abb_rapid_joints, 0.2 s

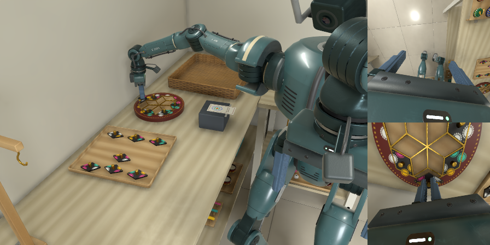R joints 82 110 -111 49 -68 71 -23, 62 -794 73, 0 0 -100, 67 74 0, 10. L joints 136 18 -123 63 -45 98 -145, 516 152 426, 0 0 -100, 0 -100 0, 110. Torso joints 352. Base. Camera 832 207 749, -60 -57 -56, -67 74 -4
T_ROB_R: MoveAbsJ [82.2,110.3,-110.9,49.1,-68.5,71.0,-23.1], vmax, fine, tool0;
T_ROB_R: g_MoveTo 10.5;
T_ROB_L: MoveAbsJ [136.3,17.9,-123.3,62.5,-45.1,98.4,-145.2], vmax, fine, tool0;
T_ROB_L: g_MoveTo 110.0;
Set_torso [351.8];
Set_base [0.0,0.0,0.0];

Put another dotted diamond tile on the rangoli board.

T_ROB_R: MoveAbsJ [83.7,109.4,-114.2,47.2,-67.1,69.9,-26.6], vmax, fine, tool0;
T_ROB_R: g_MoveTo 0.0;
Set_base [0.1,0.0,0.0];
